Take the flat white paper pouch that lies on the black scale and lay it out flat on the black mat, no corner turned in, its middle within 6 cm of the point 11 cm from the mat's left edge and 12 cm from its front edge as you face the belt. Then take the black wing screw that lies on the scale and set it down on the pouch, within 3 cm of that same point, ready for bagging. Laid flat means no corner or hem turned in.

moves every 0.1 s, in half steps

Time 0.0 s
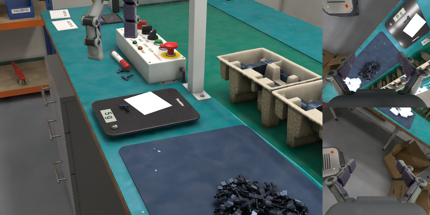C528 R422585235562563546572477434106e324524256 L480562420500600500542500591106e415480462

R498498501 L496498501
L499502509504508499500
L499512520509520501500
L502526535515538501500
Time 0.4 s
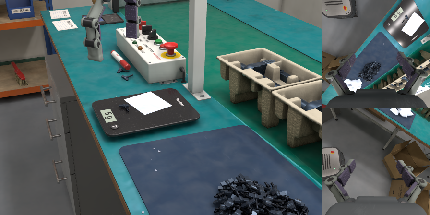C528 R422584235562563546572477434106e324524256 L480563422500600502547498588106e414482462

L504540552524556502500
L507548566530570502500
L509554571535578502500
L510556575537580502500
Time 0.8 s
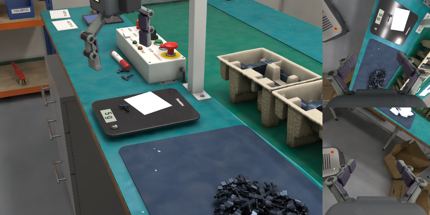C528 R422584235562563546572477434106e324524256 L482571431502598517576487564106e410495459

L510558575537582502500
L511558577537584502500
L511558577537584504500
L513556576537584502500
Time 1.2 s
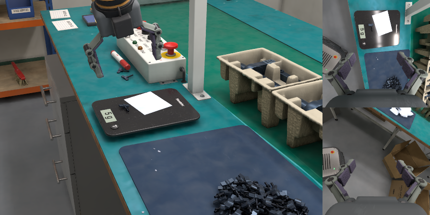C528 R422584235562563546572477434106e324524256 L484580443512594533596480521106e406503456

L513556576537584502500
L512556574537584502500
L512558574537584502500
L512558574537584502500
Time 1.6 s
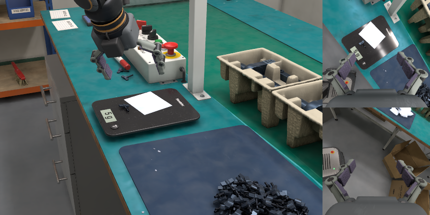C528 R422584235562563546572477434106e324524256 L486590455528587541595482473106e401506456

L512558574537584502500
L513556572537584502500
L512554570534582500500
L509546561530572500500
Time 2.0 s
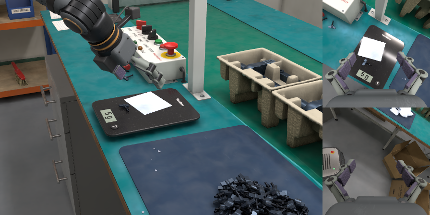C528 R422584235562563546572477434106e324524256 L489599466545580541574493433106e396509455

L507538549525558499500
L503524533517540500500
hold
hold
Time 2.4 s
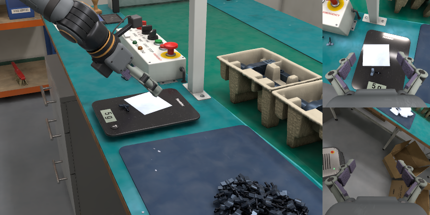C528 R422584235562563546572477434106e325524256 L490603471553576537557500418106e394511454

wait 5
L498496501
hold
hold
hold
L503508503
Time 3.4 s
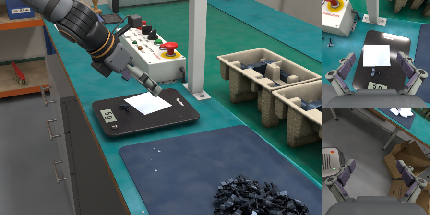C528 R422584235562563546572477434106e325524256 L490603472553576537557500418106e394510454

L508520505
L515536507
L517544507
L513544506502502499500
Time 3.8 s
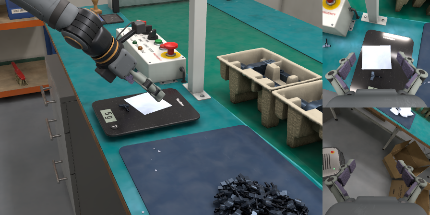C528 R422584235562563546572477434106e324524256 L492608473553576537557500418106e396515449

L507536502
L502524499
hold
hold
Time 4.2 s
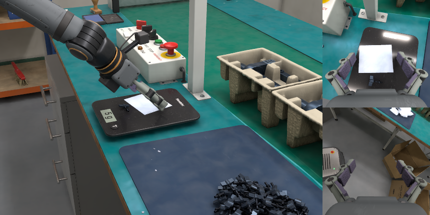C528 R422584235562563546572477434106e324524256 L493613473554576537556501417106e399519444

L498498501499500498478
hold
hold
hold
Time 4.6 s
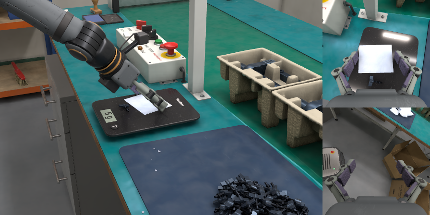C528 R422584235562563546572477434106e324524256 L493613473554575537556500417092e398519444

hold
hold
L498502501498500501490
L496498499498500501490
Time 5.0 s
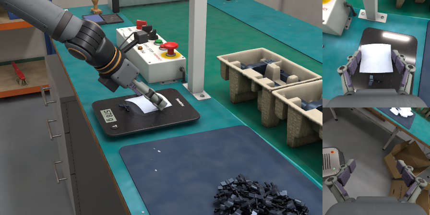C528 R422585235562563546572477434106e325524256 L493612473554575537556500417084e398519445

L492494496500500500490
L492494496500500500490
L495498498500500500490
L497498499500500500490
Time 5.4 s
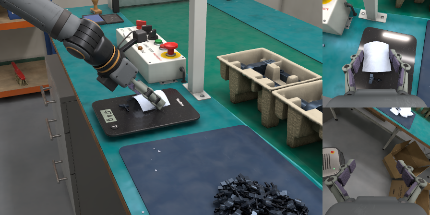C528 R422584235562563546572477434106e325524256 L492611472554575537556500417070e397518446

L498500501500500500490
L498502501500500500490
hold
hold
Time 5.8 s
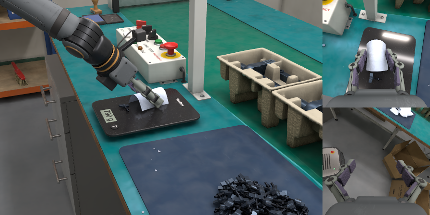C528 R422585235562563546572477434106e325524256 L492611472555575537556500417054e397518446

L499500503
L496486501
L497466497
L501448480
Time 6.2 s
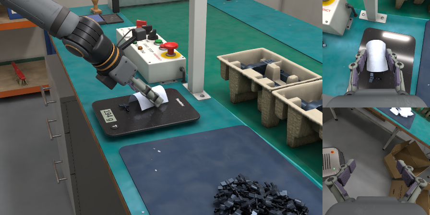C528 R422585235562563546572477434106e325524256 L492609472554575537556500417054e396517448

L505440462
L510448452
L513462453
L511478466
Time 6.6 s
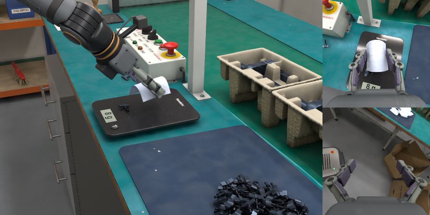C528 R422584235562563546572477434106e324524256 L493601466554575537556500417054e395513452

hold
hold
hold
hold
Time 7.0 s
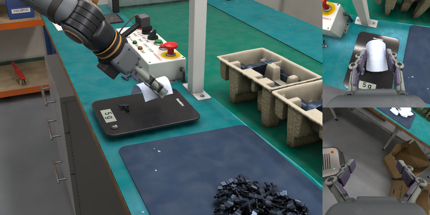C528 R422584235562563546572477434106e324524256 L494600464554576537556500417054e396513452

hold
L506500481500502500500
L515502459500506500500
L527502427500510500500
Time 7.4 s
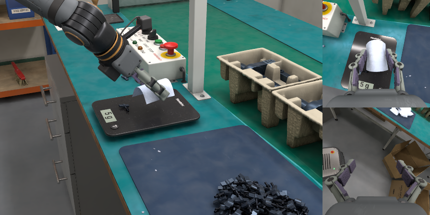C528 R422584235562563546572477434106e324524256 L496601460555576536555500416054e396514450

L534504400500514500500
L543504383499518498500
L546504373499520498500
L548504368499520498500
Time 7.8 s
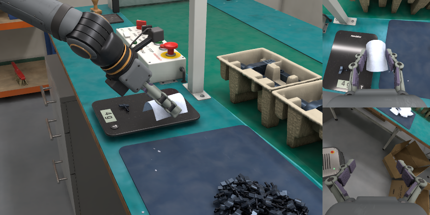C528 R422584235562563546572477434106e324524256 L502602442558575531547500412054e397522441

L550504367499520498500
L548506368501520497500
L546510373501518497500
L538530393499516498500
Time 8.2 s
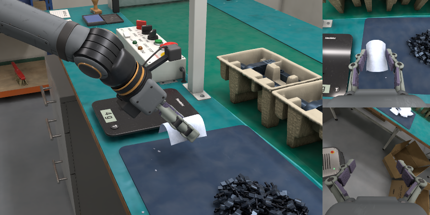C528 R422584235562563546572477434106e324524256 L510603422562575525538500407054e401529427

L528550418500512500500
L516560450
L508556474500504500522
L501540491
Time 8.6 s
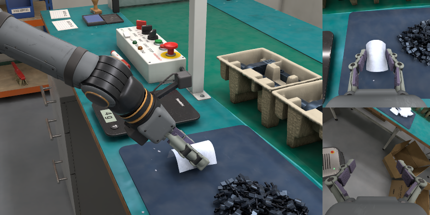C528 R422585235562563546572477434106e324524256 L514612414562575523534501406057e407532415

L501522497497502499536
L503512503
L504508505500500500522
L506506504500500500500
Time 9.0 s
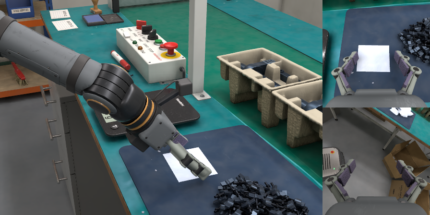C528 R422584235562563546572477434106e324524256 L514615414563575522533500406096e409532413

L505504502
hold
R498498501
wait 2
L499480503
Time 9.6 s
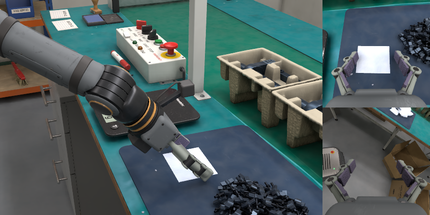C528 R422584235562563546572477434106e324524256 L515615414563575522533500406096e410531412

L498460505500500500496
L484438521
L468428541500498500487
L445444567
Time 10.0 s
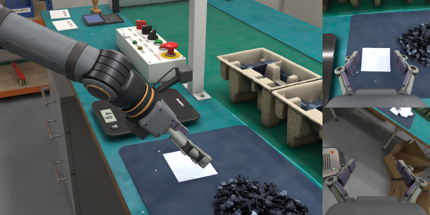C528 R422585235562563546572477434106e324524256 L513608417563575523534500406087e405531419

L431464585499498503488
L420484597499498503500
L416492603499498503489
L415496605499498503500
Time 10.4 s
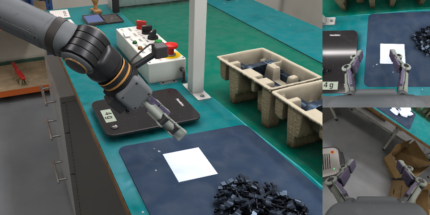C528 R422584235562563546572477434106e324524256 L502604431562575523535500406070e395526436

L415496605499496503488
L413496608
L415496605499496503489
L418498602499498504500
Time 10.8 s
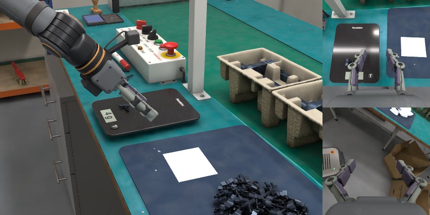C528 R422584235562563546572477434106e325524256 L488603447560576524537500407053e389514452

L423498594499498504495
L437498578
L451496560
L469496537
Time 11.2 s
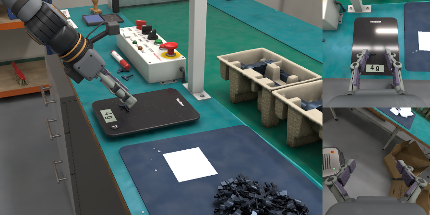C528 R422584235562563546572477434106e325524256 L478603460559577523537500407048e388502461

hold
L494498506500498500500
L496498501
hold
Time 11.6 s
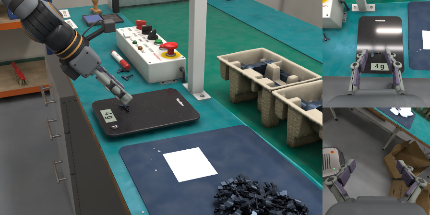C528 R422584235562563546572477434106e325524256 L476603463559577524538500407048e388500462

hold
L504514505500498500500
L511530507
L511540507500498500500
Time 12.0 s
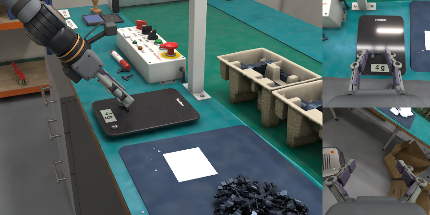C528 R422584235562563546572477434106e325524256 L477606464558578524539500408048e387503460

L508540504500498500500
L502528499
hold
L497504499
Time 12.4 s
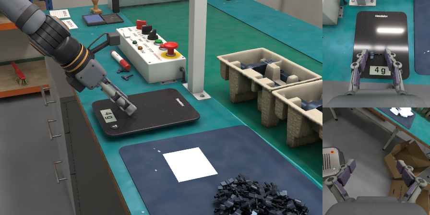C528 R422584235562563546572477434106e325524256 L478610464558578525539500408048e386510456

L498498501500500500478
hold
hold
hold
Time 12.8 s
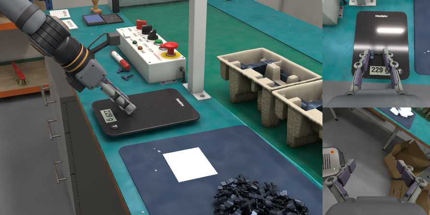C528 R422584235562563546572477434106e325524256 L478610464558578525539500408034e386510456

hold
hold
L498496501
L498486501
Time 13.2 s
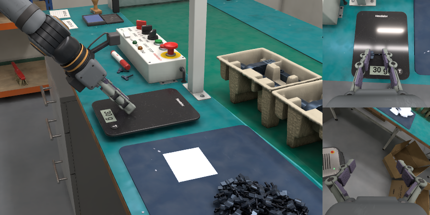C528 R422584235562563546572477434106e325524256 L478610464558578525539500408033e386510456

L502472499
L507460489
L513456476
L517460470
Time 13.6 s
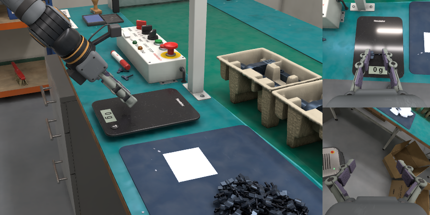C528 R422584235562563546572477434106e325524256 L479605462558578525539500408033e388505459

L518470472
L512482481
L507490489
hold
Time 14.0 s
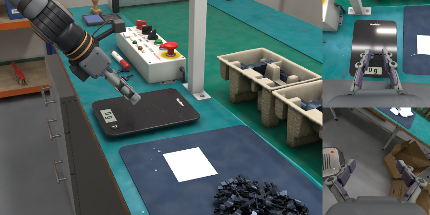C528 R422584235562563546572477434106e325524256 L482602459558578525540500408033e389504460

hold
hold
L510498481500502500500
L524500461500504500500
L544502433500508500500
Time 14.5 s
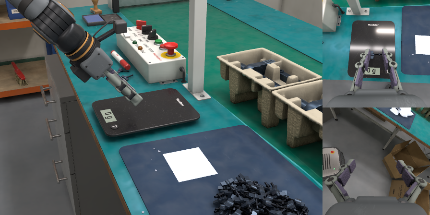C528 R422584235562563546572477434106e325524256 L483602457558578524539500408033e389506458

L560504412499512498500
L573504395499514498500
L576504387500516500500
L579504382500516500500
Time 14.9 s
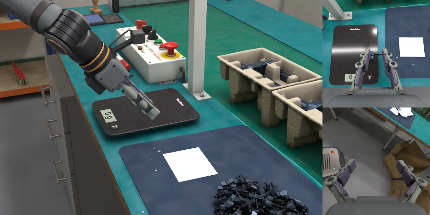C528 R422584235562563546572477434106e325524256 L494603442560577521532500405033e392518448

L578504380500516500500
L580504380499516498500
L579506382499516498500
L568522399499514498500
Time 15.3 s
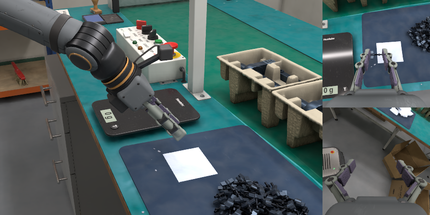C528 R422584235562563546572477434106e324524256 L507604424561577516524500403033e399528432

L552538420500510500500
L530548449
L514546474500504500500
L503532490
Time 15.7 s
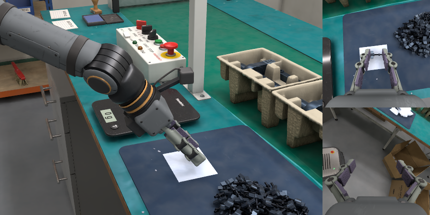C528 R422585235562563546572477434106e324524256 L514611413562577513520500402033e406531419

hold
hold
hold
hold
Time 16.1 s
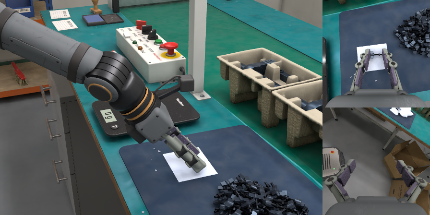C528 R422585235562563546572477434106e324524256 L514613413562577513519500402033e407531418

hold
hold
hold
L497498503
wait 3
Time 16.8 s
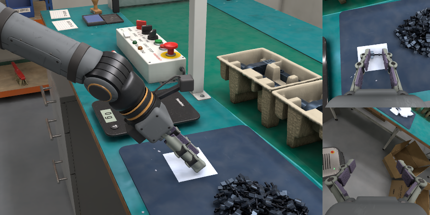C528 R422585235562563546572477434106e324524256 L514613413562577513520500402033e407531418

L499498503500500500517
hold
hold
hold
hold
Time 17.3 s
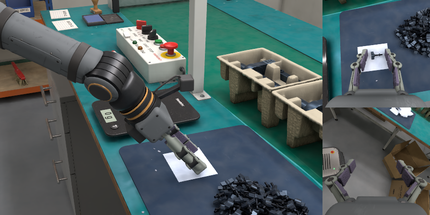C528 R422585235562563546572477434106e324524256 L514613414562577513520500402050e407531418

hold
L498496501
L498476501
L496452499500500500518
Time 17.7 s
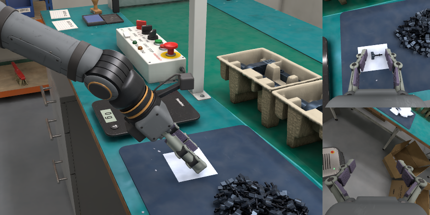C528 R422585235562563546572477434106e324524256 L514612414562577513520500402050e407531418

L478424497
L455404493500500500540
L429400487500500500540
L413404483500500500540
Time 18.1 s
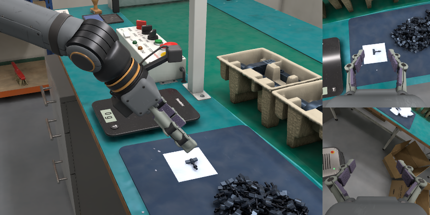C528 R422585235562563546572477434106e324524256 L507598412562577513520501402073e399530428

L417422483498500501540
L433440486
L459464492
L479482495500500500500
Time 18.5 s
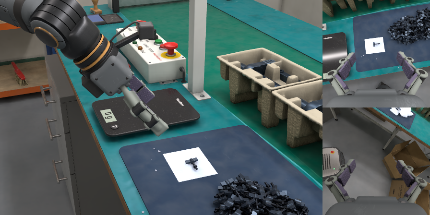C528 R422584235562563546572477434106e324524256 L497589410562578512520500402106e391526438

L491492499
hold
hold
hold
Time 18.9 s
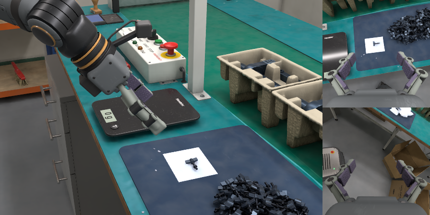C528 R422585235562563546572477434106e324524256 L496588410562577513520500402106e390525438

hold
hold
hold
hold
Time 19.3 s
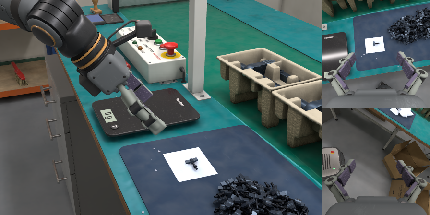C528 R422585235562563546572477434106e324524256 L496588410562577513520500402106e390525438

hold
hold
hold
hold
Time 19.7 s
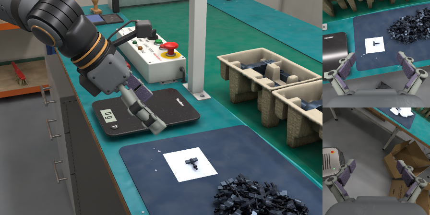C528 R422585235562563546572477434106e324524256 L496588410562577513520500402106e390525438

done
